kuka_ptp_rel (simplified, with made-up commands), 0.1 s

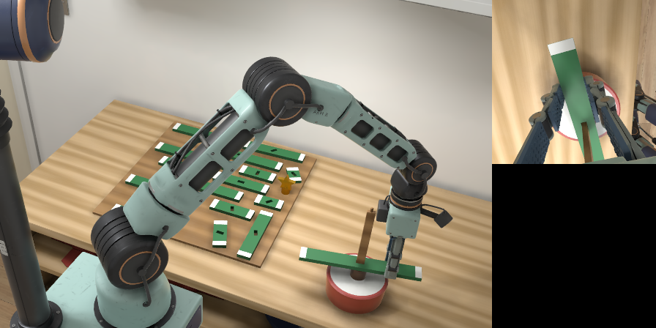R joints 39 42 -10 88 8 49 27, 420 -407 114, 0 -3 -100, -98 -20 0, 33. Torso joints 410. Base. Camera -583 -447 1105, 73 29 -61, 39 -92 4

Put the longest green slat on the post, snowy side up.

GRIP(22.4)
